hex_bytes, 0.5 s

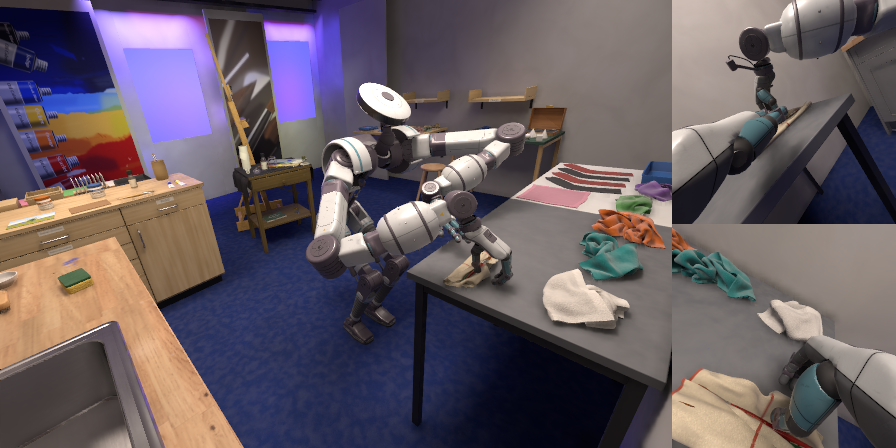R 437 580 831, 1 99 16, 68 11 -72, 40, tips 22 28 153, 30 88 155, 6 88 155. L 391 611 1076, 8 91 -41, -17 42 89, 35, tips 73 -128 92, 37 -177 119, 6 -189 126. Base. Camera 1407, -3 41 91, 100 8 0

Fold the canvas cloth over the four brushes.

8007C0819800800800D078028418007FF77D801800794800800800800800800800B38800800800800800800800800800800800800
